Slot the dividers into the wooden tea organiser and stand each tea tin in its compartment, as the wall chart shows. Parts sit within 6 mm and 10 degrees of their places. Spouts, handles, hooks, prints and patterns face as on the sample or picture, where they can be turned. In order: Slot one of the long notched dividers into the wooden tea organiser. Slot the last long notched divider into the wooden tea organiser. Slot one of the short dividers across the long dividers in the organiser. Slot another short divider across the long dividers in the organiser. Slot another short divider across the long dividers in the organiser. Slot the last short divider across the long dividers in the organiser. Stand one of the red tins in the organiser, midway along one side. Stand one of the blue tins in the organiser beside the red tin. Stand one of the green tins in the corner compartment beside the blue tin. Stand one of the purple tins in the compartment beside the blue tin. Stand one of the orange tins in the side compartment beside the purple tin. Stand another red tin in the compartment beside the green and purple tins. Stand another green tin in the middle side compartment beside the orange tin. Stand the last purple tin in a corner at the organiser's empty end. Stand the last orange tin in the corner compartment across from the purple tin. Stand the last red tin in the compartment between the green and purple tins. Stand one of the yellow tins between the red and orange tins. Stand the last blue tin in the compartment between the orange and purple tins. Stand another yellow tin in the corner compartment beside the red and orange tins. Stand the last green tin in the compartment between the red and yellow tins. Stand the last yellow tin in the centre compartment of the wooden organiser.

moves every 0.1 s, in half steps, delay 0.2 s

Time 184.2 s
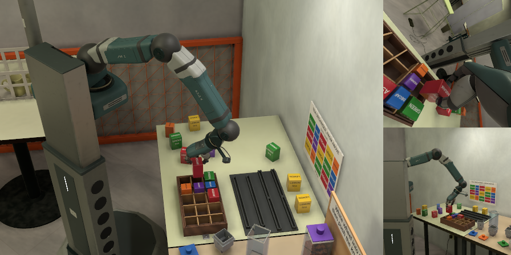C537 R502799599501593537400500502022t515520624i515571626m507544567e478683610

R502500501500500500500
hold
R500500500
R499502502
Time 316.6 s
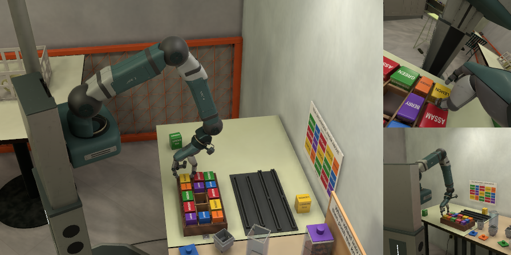C537 R490813599501598481400502504031t516514624i515577626m506544567e484681604

R477482575492514443500t500501500m500500506
R474494587499520437500t500503500
R477500585510526437500m500500503
R481502581522528440500
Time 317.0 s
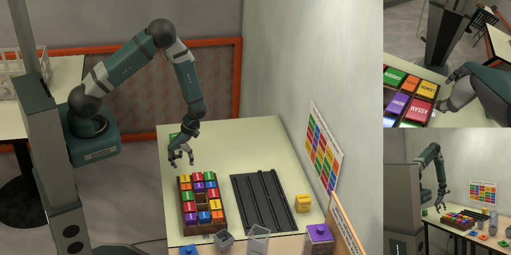C537 R487809614534590474409539513033t516513624i515579626m506543572e471667615

R484504580530530445500
R484504580538532453500
R482504583545534458500
R479504586553534465500
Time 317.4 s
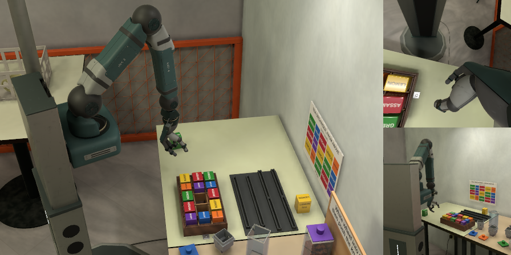C537 R485809632563575479437565543032t516514624i515579626m506543574e461663626

R479502586557532471500
R480502583560528479500
R482502579562526484500
R482504577566524490500
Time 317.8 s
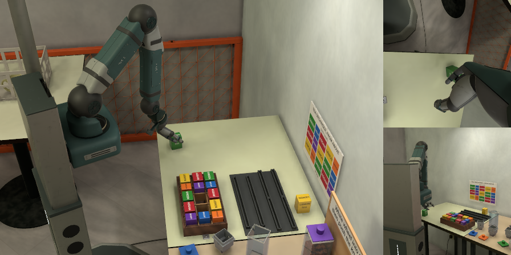C537 R482809650575566491465551579032t516514624i515579626m506543574e458670637

R485506571565520493500
R486510561559516498500
R491518544543510500500
R496528522522504500500
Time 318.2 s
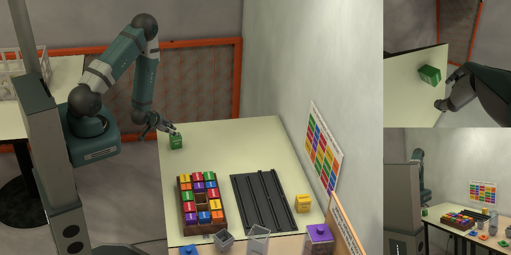C537 R479810665578562508482510598032t516514624i515579626m506543574e458685649

R497526507509502499500
R499518504
R499510502500500500500
hold
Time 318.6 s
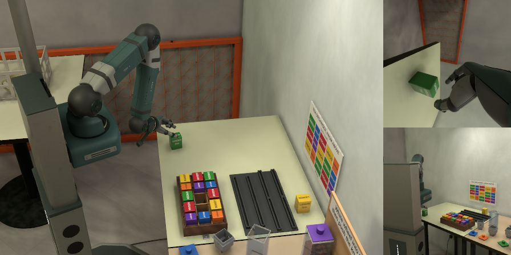C537 R478814668578561513484500599032t516514624i515579626m506543574e459694652

hold
R497512497500498496500
R495526496502496490500
R497530497
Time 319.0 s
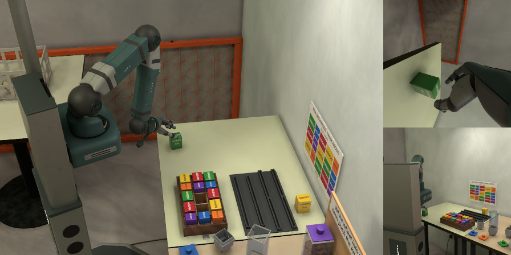C537 R478816668579560513483500599032t516514624i515579626m506543574e459696653

R499524497
R499514497501500498500
hold
hold
